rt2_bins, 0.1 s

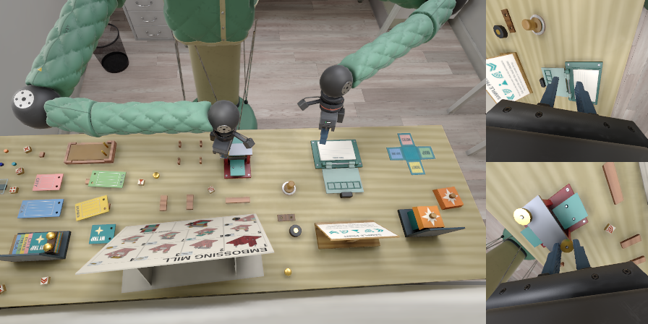R 605 48 906, 0 0 -100, 95 -32 0, 24. L 585 379 954, 30 8 -95, -91 32 -26, 32. Base. Camera 1026 57 1722, -42 5 -91, 5 100 4

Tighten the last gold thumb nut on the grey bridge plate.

0 128 128 128 128 128 114 213 128 128 128 128 128 128 180 128 128 128
